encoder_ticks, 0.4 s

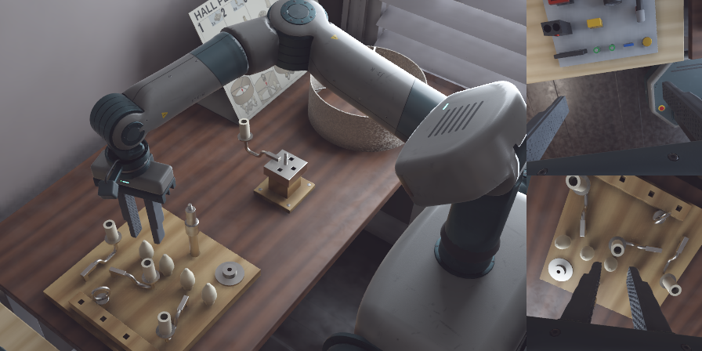R joints 100 10 -97 89 -78 86 -28, 582 41 177, -4 -2 -100, 96 29 -5, 35. L joints 8 116 8 118 121 -92 28, 387 490 358, 0 0 -100, 0 -100 0, 128. Torso joints 639. Base. Camera -60 542 1127, 42 -56 -71, -79 -61 0
3185,2158,941,3066,1160,3027,1728,35,2141,3371,2143,3388,3423,1002,2371,128,639,0,0,2048

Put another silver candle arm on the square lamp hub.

3153,2142,926,3062,1129,2999,1736,35,2142,3370,2143,3388,3423,1002,2371,128,639,0,0,2048
